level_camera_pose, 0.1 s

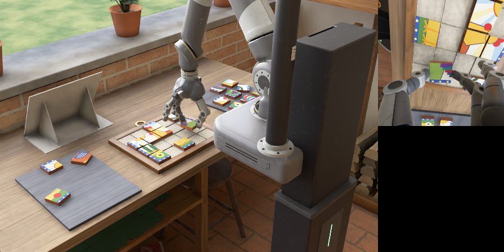R -9 841 1523, 0 100 0, -82 0 58, 50, tips 0 -38 176, 30 94 176, 0 35 178, -30 95 176. Base. Camera 906, -1 49 87, 100 2 0
R498710631500600500418500558050t500500500i500500500m500500500r500500500 B500500500

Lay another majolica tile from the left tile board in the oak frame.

R502712636501600500427500568035t500508498m500488498
